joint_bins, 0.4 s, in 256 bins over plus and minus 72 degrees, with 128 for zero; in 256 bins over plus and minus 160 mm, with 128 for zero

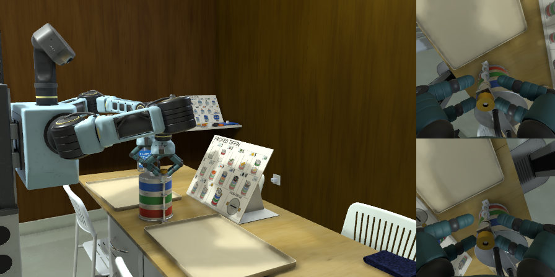R joints 105 32 -100 110 -79 84 106, 413 -69 178, 0 0 -100, -87 49 0, 30, tips 19 -23 109, 19 23 109, -19 22 107, -19 -21 107. L joints 103 40 -99 109 -81 86 39, 437 118 178, 0 0 -100, 87 -49 0, 30, tips 19 23 109, 19 -23 109, -19 -21 107, -19 21 107. Torso joints 628. Base. Camera -167 -1255 524, 54 83 -16, 84 -54 1

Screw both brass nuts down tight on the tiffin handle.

123 127 133 122 125 131 43 70 128 128 128 128 128 128 128 129 129 128 127 130 133 129 123 134 130 125 214 67 128 128 128 128 128 128 128 126 130 128 129 129 128 128 128 128
